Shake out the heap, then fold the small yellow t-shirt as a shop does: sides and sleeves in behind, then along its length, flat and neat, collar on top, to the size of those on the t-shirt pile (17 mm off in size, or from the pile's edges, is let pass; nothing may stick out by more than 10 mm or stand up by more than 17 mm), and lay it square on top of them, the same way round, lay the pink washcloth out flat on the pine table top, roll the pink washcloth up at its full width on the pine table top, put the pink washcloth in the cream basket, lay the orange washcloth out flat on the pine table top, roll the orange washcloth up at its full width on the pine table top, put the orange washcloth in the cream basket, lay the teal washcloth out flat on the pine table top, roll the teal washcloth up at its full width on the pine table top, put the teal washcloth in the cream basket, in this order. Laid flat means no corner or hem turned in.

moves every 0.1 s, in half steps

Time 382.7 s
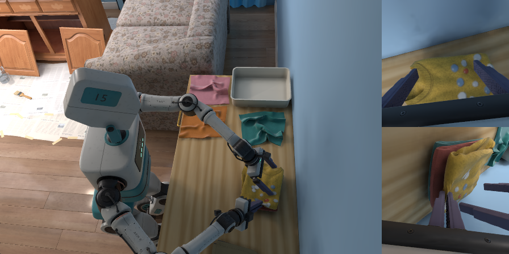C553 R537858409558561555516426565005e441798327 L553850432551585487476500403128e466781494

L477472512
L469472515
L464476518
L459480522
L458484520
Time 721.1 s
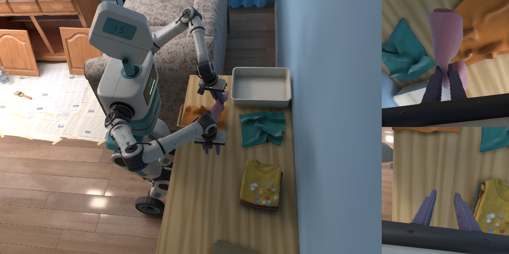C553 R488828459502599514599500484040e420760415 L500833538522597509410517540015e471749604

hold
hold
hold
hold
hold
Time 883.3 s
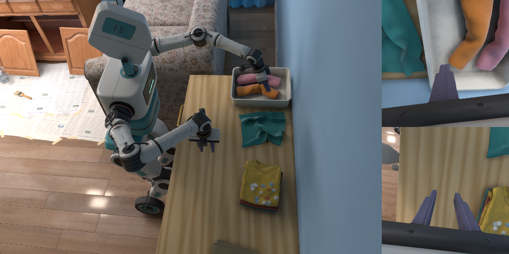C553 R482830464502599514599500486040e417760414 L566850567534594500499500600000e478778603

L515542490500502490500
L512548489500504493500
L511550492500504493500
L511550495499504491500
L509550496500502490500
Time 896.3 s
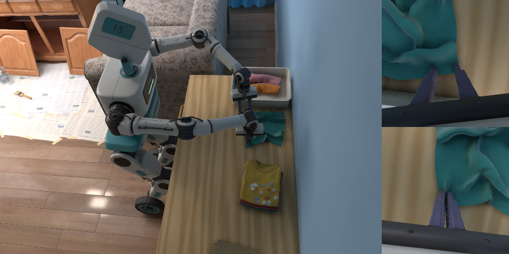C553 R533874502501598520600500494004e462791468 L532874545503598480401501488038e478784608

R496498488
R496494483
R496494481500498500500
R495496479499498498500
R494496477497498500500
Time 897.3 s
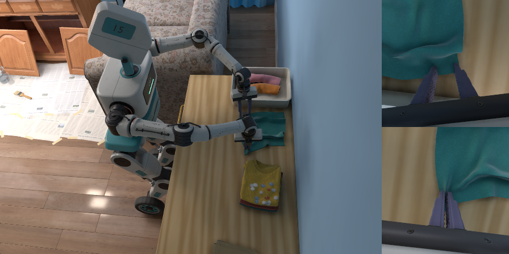C553 R530872491501598519600500496004e460788457 L532874545503598480401501488038e478784608

R496500481
R498500487
R499502491
hold
hold
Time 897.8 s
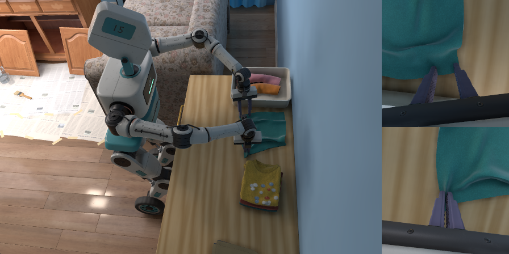C553 R529872487501598517600499497004e459787454 L532874545503598480401501488038e478784608

R501500502
hold
hold
L500506500500500500491
hold
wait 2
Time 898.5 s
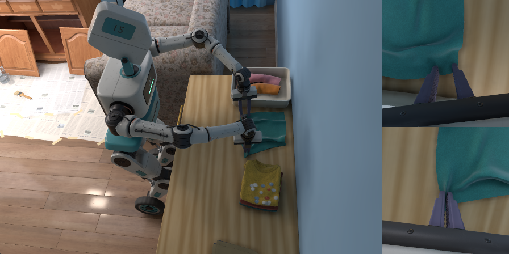C553 R529872488501598517600499497004e459787455 L532874545503598480401501488029e478784608

L500508500500500503491
hold
L498506501500500500491
hold
L498508501500500500494
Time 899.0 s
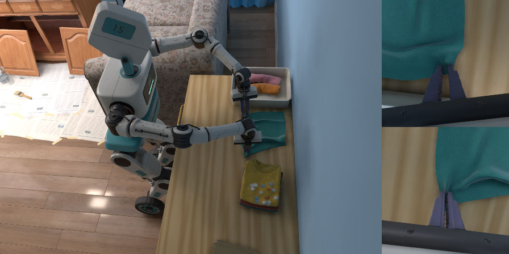C553 R529872488501598517600499497004e459787455 L532874545503598480401501488013e478784608

hold
L498508501501500502497
hold
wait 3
L500510500
hold
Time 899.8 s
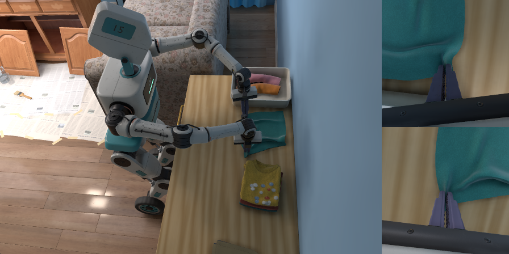C553 R529872488501598517600499497004e459787455 L532874545503598480401500488004e478784607

hold
L498508501
hold
hold
R499490498499500498500 L497496502499502498500
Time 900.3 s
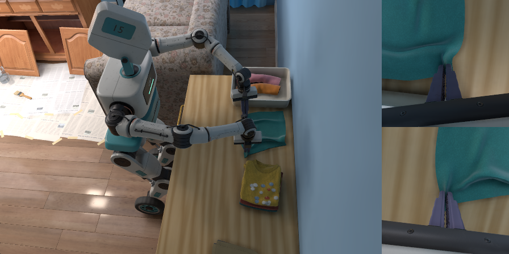C553 R529872488501598517600499497004e459787455 L532874545503598480401501488004e478784608

R497480500499500496500 L494484502499506496500
R494466499500500493500 L492464503501508492500
R492456499499500491500 L488448504502510489500
R490444500496500488500 L485438506503510488500
R487440502498498487500 L482434506503508488500
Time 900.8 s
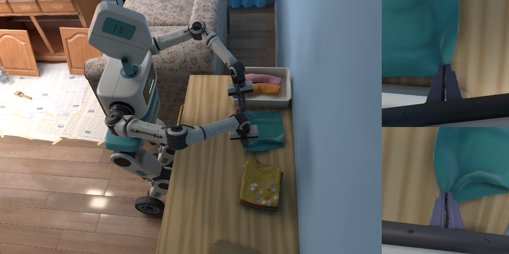C553 R527860488510598515599490497004e455778447 L529861546511598481401511496004e476776614

R485436503498496487500 L479434505503506488500
R485434503498496487500e474448474 L477434506503504488500
R486434505497496490500e473450480 L476436507502500489500
R485436506497496490500e474458481 L473436507502498489500
R483438507497494490500e473460483 L470438507503498490500
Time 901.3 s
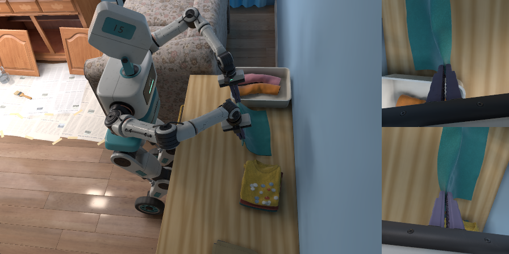C553 R524844489520597514598479501004e448765440 L523845548522596483402521497004e471762622

R483438507497492490500 L467438506503496490500
R481440508497492490500 L464440508503492490500e470450514
R481444511496490491500 L461444511503490490500
R484450512496486491500 L454450511504486492500
R489456515496482491500 L448456513504480492500
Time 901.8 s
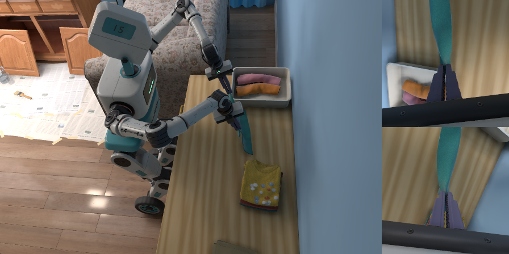C553 R519827492529595513594469512004e441756436 L511828551533594488406531488004e463749626

R491462519499478491500 L445460512504476492500
R492464523499476491500 L442464512504474495500
R496466525497474492500 L441468510504472495500
R498468528498472494500 L438470510504468495500e469454478
R497472534498470494500 L437474508505466497500e469452470
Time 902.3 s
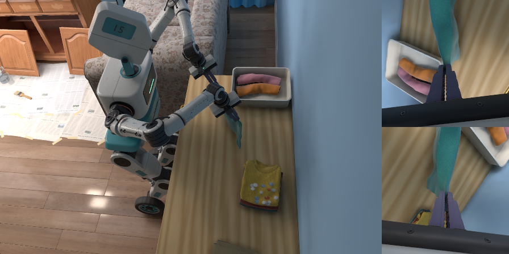C553 R517817499532593519586463535004e439754436 L495818554540592501414538465004e454738625

R498478536498468494500 L436478507504466499500
R498484538500468493500 L439482507503466498500
R497488544501468494500 L439488507503466498500
R497494547499466496500 L440494506504464499500
R496498550499466496500 L443498506503464500500
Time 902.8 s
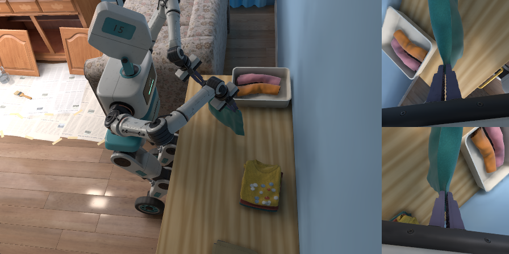C553 R516814510529591528569460560004e442755439 L478815556539590517431541441004e447728615

R497500554499468496500e516504523 L445500505503466500500e477474460
R496500557499468496500e519504526 L447500506503466500500
R494500561499466496500e521508529 L450500506503464500500
R494500563501466494500e522510531 L455500505502464499500
R494500563502468496500 L456500504500466500500
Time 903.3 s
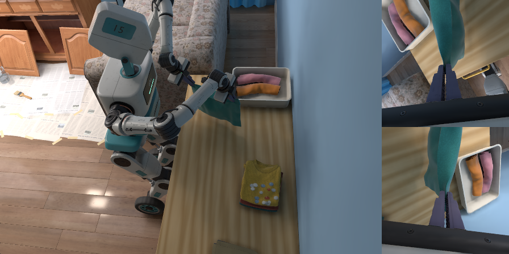C553 R515814527523590536546457578004e448757446 L464815557532590531454543422004e441722605

R492500567500468497500 L459500505501466502500
R491502570500466497500 L462500505501466502500
R491500570500468497500 L467500506501466502500
R490500566500470497500 L472500505501468502500e505502487
R490500559500474497500 L476500505500472500500e517508493
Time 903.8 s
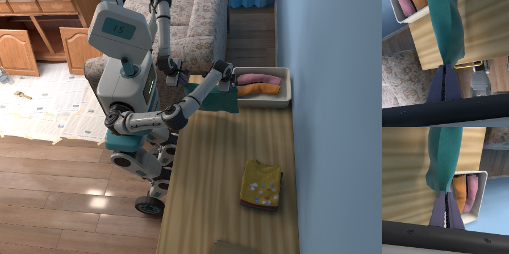C553 R513814545513590541520457588004e455760459 L455815559520590540480543412004e439720599

R491500546500480497500 L483502504500478500500e514508495
R493500532500486497500 L490500503501484502500
R497500517502492499500 L496500501
hold
hold
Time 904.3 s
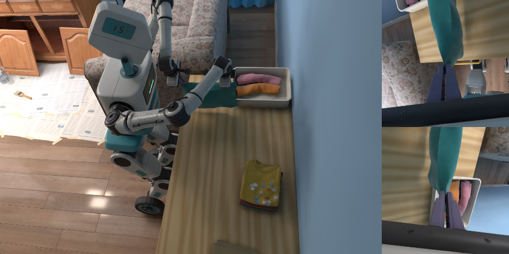C553 R512814551510590543512456589004e457762465 L453815559516590542488544411004e441721599

hold
hold
hold
hold
hold
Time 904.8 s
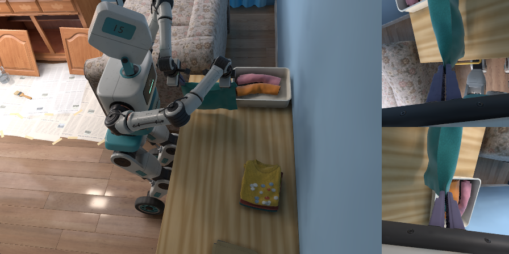C553 R512814551510590543512456589004e457762465 L453815559516590542487544411004e441721599

hold
hold
hold
hold
hold
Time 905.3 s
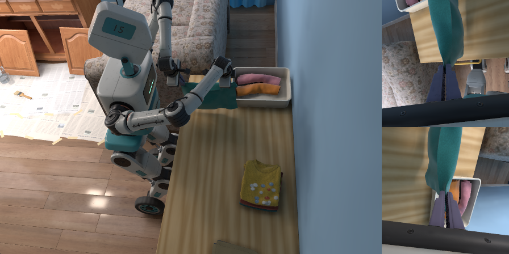C553 R512814551510590543512456589004e457762465 L453815559516590542487544411004e441721599

hold
hold
hold
hold
hold
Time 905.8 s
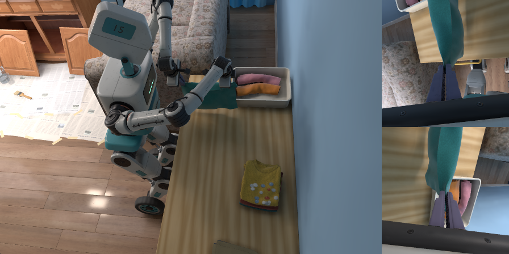C553 R512814551510590543512456589004e457762465 L453815559516590542487544411004e441721599

hold
hold
hold
hold
hold
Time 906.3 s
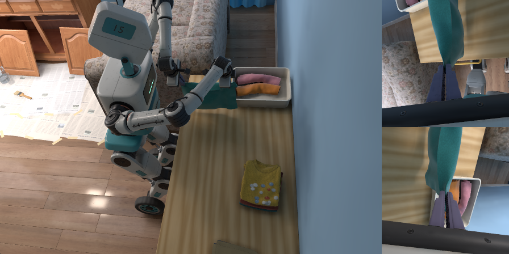C553 R512814551510590543512456589004e457762465 L453815559516590542487544411004e441721599

hold
hold
hold
hold
hold
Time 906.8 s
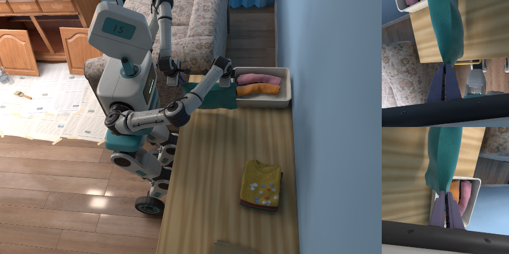C553 R512814551510590543512456589004e457762465 L453815559516590542487544411004e441721599

hold
hold
hold
hold
Le507504503
